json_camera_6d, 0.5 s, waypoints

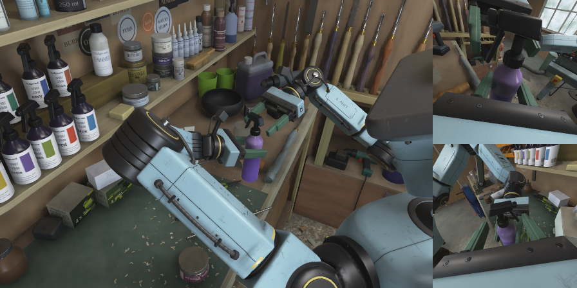R 115 -52 853, -72 62 -31, -65 -45 61, 71. L 113 9 883, 88 1 48, 39 56 -73, 47. Camera 780, 3 -81 -58
{"right": {"position": [0.115, -0.052, 0.853], "rotation": [-0.241, -0.636, -0.733, -0.652, -0.453, 0.608], "gripper": 0.071}, "left": {"position": [0.113, 0.009, 0.883], "rotation": [0.277, -0.827, -0.490, 0.387, 0.562, -0.731], "gripper": 0.047}}

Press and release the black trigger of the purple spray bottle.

{"right": {"position": [0.092, -0.032, 0.845], "rotation": [-0.241, -0.635, -0.733, -0.651, -0.454, 0.608], "gripper": 0.071}, "left": {"position": [0.112, 0.009, 0.883], "rotation": [0.277, -0.827, -0.490, 0.387, 0.563, -0.730], "gripper": 0.038}}
